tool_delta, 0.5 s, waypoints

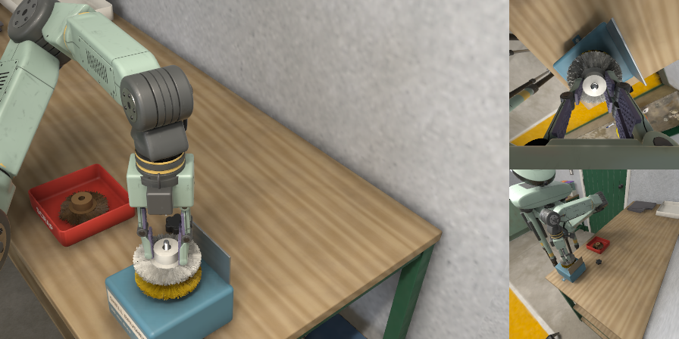R -102 611 618, 0 100 0, 100 0 6, 36. Base. Camera 1610, 3 60 80, 100 -4 0

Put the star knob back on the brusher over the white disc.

R500500501500500500520 B500500500
